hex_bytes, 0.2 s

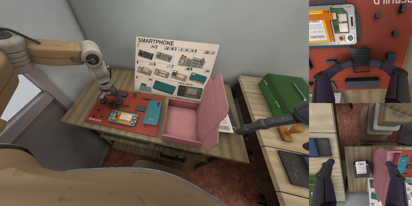R 290 266 91, 0 100 0, -97 0 25, 126, tips 0 -74 146, 0 74 147. L -232 525 385, 0 100 0, -98 0 22, 35, tips 0 27 130, 0 -25 130. Base. Camera 542, 0 80 59, 100 0 0

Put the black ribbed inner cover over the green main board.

8008008008008008000008008008008008008008687D77A8800800800D60800800800800800800800800800
